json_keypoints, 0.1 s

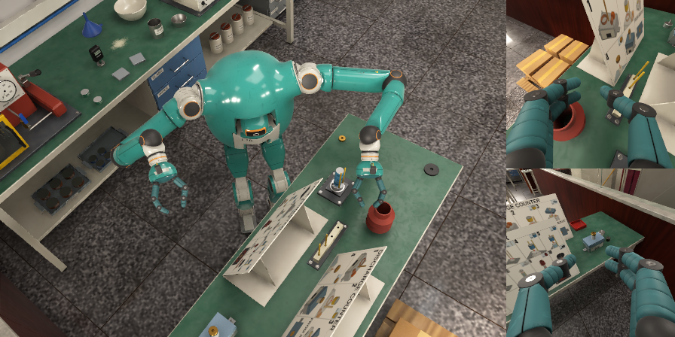R 519 -344 337, 89 13 -44, 15 -99 1, 42, tips 0 -30 145, 12 30 147, -12 29 146. L 594 302 195, 78 -23 -58, -31 -95 -3, 28, tips 0 22 146, 12 -22 146, -12 -22 147. Base. Camera 1273 -148 1531, -57 6 -82, 21 97 -8
{"right": {"points": [412.1, -359.7, 389.0, 514.2, -313.0, 336.4, 523.5, -374.8, 336.8], "thumb": [0.0, -30.2, 145.3], "index": [11.5, 29.6, 146.7], "middle": [-11.5, 29.1, 146.5]}, "left": {"points": [500.3, 329.3, 264.9, 586.6, 279.1, 194.2, 601.2, 324.3, 195.8], "thumb": [0.0, 22.3, 145.5], "index": [11.5, -22.5, 146.4], "middle": [-11.5, -22.2, 146.6]}, "base": [0.0, 0.0, 0.000]}

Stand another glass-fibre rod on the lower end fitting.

{"right": {"points": [412.2, -359.5, 389.1, 514.4, -313.1, 336.4, 523.6, -374.7, 336.8], "thumb": [0.0, -30.7, 145.3], "index": [11.5, 29.7, 146.7], "middle": [-11.5, 29.2, 146.4]}, "left": {"points": [494.5, 347.2, 245.5, 583.7, 287.3, 188.0, 600.2, 325.1, 189.1], "thumb": [0.0, 20.1, 145.5], "index": [11.5, -20.3, 146.4], "middle": [-11.5, -19.6, 146.6]}, "base": [0.0, -0.2, 0.000]}
